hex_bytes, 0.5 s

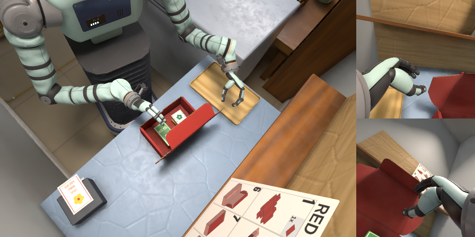R 3 728 271, 72 42 -56, 24 -90 -37, 53, tips 13 7 105, 18 71 105, 3 75 105. L 265 728 359, -34 58 -74, -91 1 42, 30, tips 12 -18 105, 18 -61 105, 4 -61 105. Base. Camera 903, 9 93 36, 100 -9 0

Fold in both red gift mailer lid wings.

5198DD7D8A8F965B529E28048527FB7FF7B47F98017907FB8027DE82881E8167D49E5800800800800800800800800800800800800
